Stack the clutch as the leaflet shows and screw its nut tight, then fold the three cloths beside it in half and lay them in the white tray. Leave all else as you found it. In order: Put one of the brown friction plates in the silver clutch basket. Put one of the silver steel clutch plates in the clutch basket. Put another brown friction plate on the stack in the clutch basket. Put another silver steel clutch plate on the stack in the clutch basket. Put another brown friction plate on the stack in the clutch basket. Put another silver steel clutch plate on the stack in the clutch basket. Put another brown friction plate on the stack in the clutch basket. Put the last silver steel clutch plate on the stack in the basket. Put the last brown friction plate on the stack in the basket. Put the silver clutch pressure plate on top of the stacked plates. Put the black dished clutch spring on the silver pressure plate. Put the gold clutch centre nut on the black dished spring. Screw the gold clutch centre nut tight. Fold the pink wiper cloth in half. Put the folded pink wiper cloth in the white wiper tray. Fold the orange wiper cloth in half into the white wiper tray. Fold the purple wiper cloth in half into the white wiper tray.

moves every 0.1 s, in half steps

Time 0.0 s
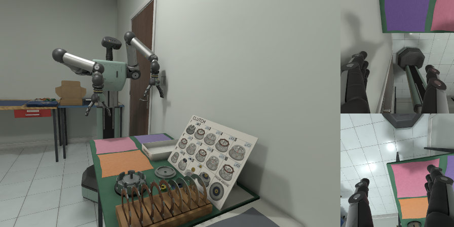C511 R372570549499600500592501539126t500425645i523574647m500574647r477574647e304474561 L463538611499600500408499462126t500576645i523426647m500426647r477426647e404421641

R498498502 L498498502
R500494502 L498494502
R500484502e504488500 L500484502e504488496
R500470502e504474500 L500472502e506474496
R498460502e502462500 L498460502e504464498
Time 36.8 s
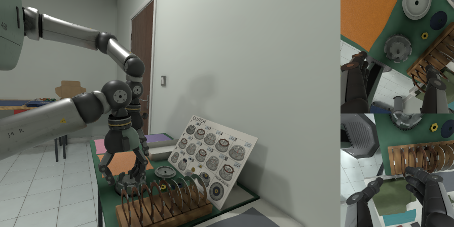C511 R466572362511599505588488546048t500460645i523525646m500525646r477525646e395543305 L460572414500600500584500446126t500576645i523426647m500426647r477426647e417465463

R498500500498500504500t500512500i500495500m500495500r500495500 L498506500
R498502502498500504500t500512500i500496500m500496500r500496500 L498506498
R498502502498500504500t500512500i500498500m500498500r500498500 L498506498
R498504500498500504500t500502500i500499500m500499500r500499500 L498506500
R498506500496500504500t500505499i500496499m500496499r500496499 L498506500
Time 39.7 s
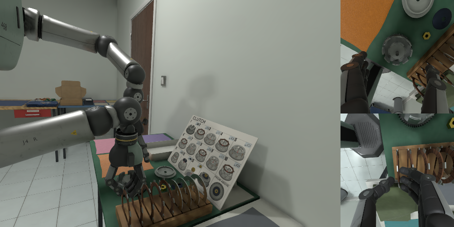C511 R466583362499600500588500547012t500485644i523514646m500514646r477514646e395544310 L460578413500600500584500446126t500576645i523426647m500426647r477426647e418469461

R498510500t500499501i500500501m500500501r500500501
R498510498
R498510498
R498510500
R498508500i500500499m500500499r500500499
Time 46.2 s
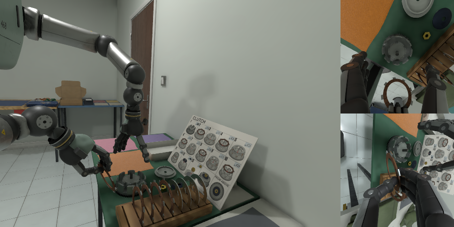C511 R441577379548574548552432552000t500493644i523507646m500507646r477508646e426524271 L460578413500600500584500446126t500576645i523426647m500426647r477426647e418469461

R488516509521488479500e493490482
R489518511523488479500e493494488
R487520513523488479500e492500494
R489518513525490479500e492504500
R491518512525492479500r500486493e488510509
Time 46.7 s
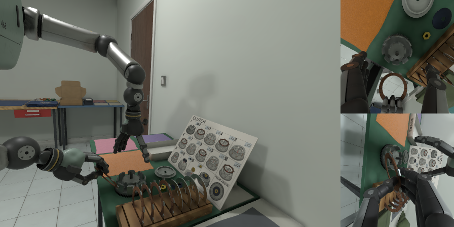C511 R439582383554551567532414540000t500493644i523507646m500507646r477508646e423523268 L460578413500600500584500446126t500576645i523426647m500426647r477426647e418469461

R491518514525494481500e487516517
R497518522527494481500
R511520529527494481500
R524520535525494481500
R534522540525494481500t500516490m500488495r500498500
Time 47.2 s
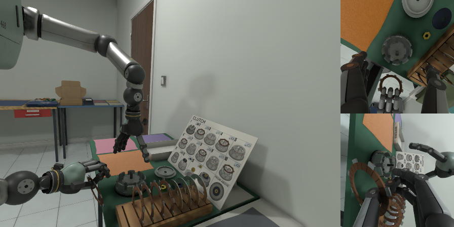C511 R441587389557522579514402518000t500500642i523497642m500510646r477496640e420529276 L460578413500600500584500446126t500576645i523426647m500426647r477426647e418469461

R542522544525494481500i500499500m500486495
R546522546525492481500
R540520538521494485500i500499500m500483494
R529514529515496489500r500499500
R515506515508498494500t500514491
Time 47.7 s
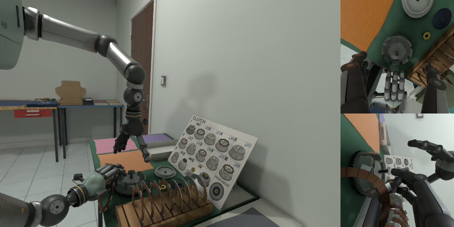C511 R452592400553496584498400496000t500501641i523496641m500512648r477496642e417537292 L461578413500600500584500446126t500576645i523426647m500426647r477426647e418469461

Rt500509495i500502502m500486495r500502501
R498500500t500503498i500506503m500490496r500506502
Rt500497501i500508504m500493498r500509504
Rt500495502i500508504m500495499r500508504
Ri500505502
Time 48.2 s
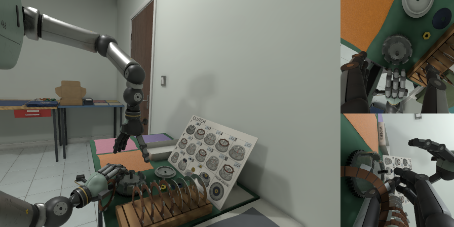C511 R453593401553495585497400495000t500497643i523503645m500511648r477503645e416538294 L460578413500600500584500446126t500576645i523426647m500426647r477426647e418469461

hold
hold
L496496508498496500500
L497490520494488502500
L498484534490480506500
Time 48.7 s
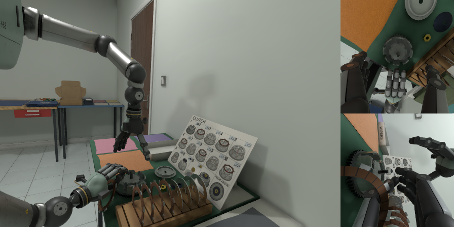C511 R453593401553495585497400495000t500495644i523505646m500510648r477505646e416538294 L460577416499600497588499452126t500576645i523426647m500426647r477426647e417469463

L496480544486474509500
Rm500496499 L494480548482472509500
L494480548482472509500
Rt500501500 L494480546482472507500
L494480544482472507500
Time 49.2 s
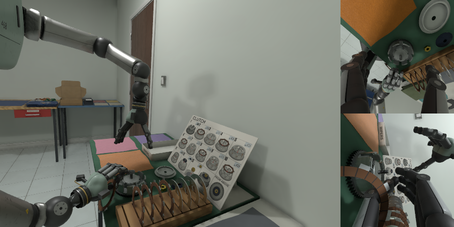C511 R453593401553495585497400495000t500495644i523505646m500509648r477505646e416538294 L459572429494598480597501477126t500576645i523426647m500426647r477426647e408468476

L492484540480472505500
L492488534480472501500
L491492526482472497500
L491496516482472495500
L491500510482472493500
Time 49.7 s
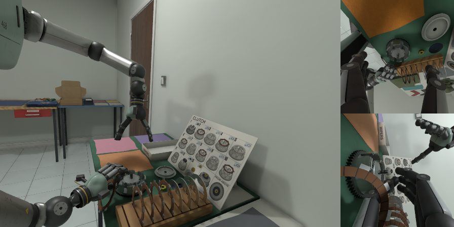C511 R453593401553495585497400496000t500495644i523505646m500509648r477505646e416538294 L458570436503593462600498504126t500576645i523426647m500426647r477426647e395472488

L492500508481472489500
L490500508479472489500
L490500506479474489500
Rt500502500m500496498 L492500504479474489500
L490500504479474489500
